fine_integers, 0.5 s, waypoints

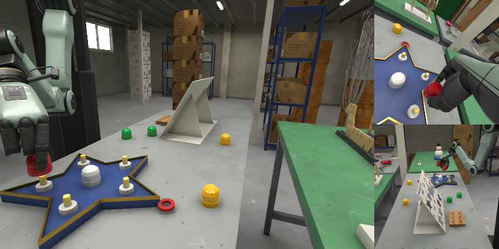R 605 -91 125, 0 0 -100, 98 21 0, 23, tips 19 27 149, 20 84 150, 8 54 76, -13 52 68. Base. Camera 1118 -30 330, -82 50 -28, 52 86 3
60503,-9124,12476,19745,24434,-84,2302,1929,2658,14850,1971,8358,15014,826,5381,7597,-1332,5182,6770,0,0,0

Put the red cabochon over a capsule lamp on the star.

63002,-2147,12405,12081,29053,49,739,1969,3811,14643,2099,7205,14791,827,5264,7684,-1331,5192,6773,-10,0,8
